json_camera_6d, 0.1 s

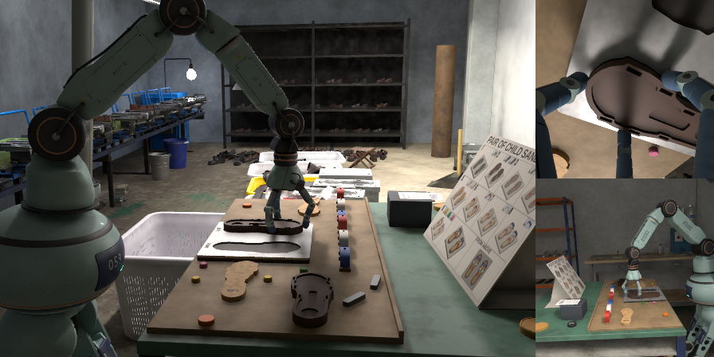R 44 110 1365, 0 98 22, -99 -4 17, 85, tips 0 -50 146, 44 25 147, -44 24 147. Base. Camera 1299, -1 -98 -21
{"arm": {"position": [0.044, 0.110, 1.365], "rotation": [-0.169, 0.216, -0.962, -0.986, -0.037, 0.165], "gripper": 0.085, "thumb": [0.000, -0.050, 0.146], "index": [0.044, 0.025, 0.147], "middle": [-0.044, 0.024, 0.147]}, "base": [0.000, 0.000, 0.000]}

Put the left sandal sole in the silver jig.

{"arm": {"position": [0.044, 0.113, 1.365], "rotation": [-0.169, 0.216, -0.962, -0.986, -0.039, 0.165], "gripper": 0.070, "thumb": [0.000, -0.039, 0.145], "index": [0.025, 0.016, 0.144], "middle": [-0.025, 0.017, 0.144]}, "base": [0.000, 0.000, 0.000]}
